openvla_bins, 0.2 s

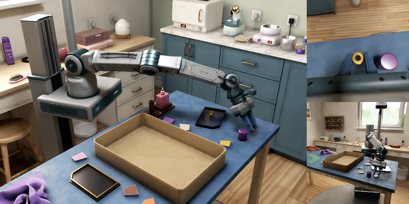R 436 110 1396, 45 89 -2, -69 33 -65, 27. Base. Camera 783, -1 -89 -46

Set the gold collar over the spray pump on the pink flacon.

118 100 120 128 129 130 0 128 128 128
